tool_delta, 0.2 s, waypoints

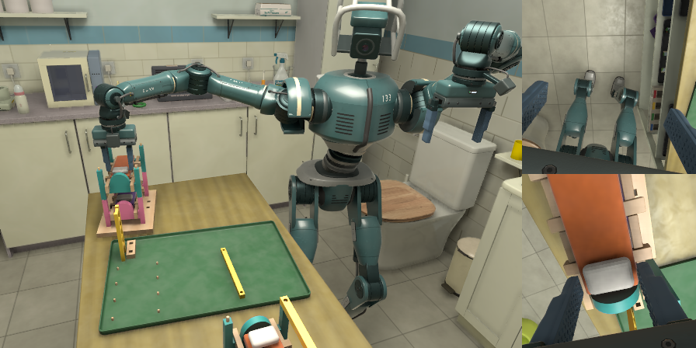R -399 488 987, 0 100 0, 98 0 20, 52. L 438 285 778, 0 100 0, -99 0 -11, 110. Base. Camera 691, 2 45 89, 100 -4 0

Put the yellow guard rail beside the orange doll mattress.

R500501473500500499500 L500500500 B500500500
